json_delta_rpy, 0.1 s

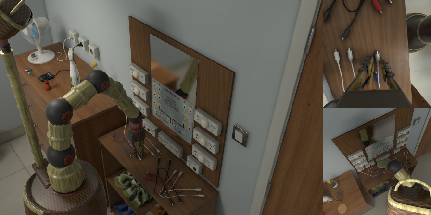R 511 89 27, -1 -5 -100, -99 13 1, 22. Base. Camera -300 -1181 1513, 49 63 -60, 79 -62 0

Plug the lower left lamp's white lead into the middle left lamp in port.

{"arm": {"position": {"x": -0.4, "y": 0.5, "z": -1.1}}}
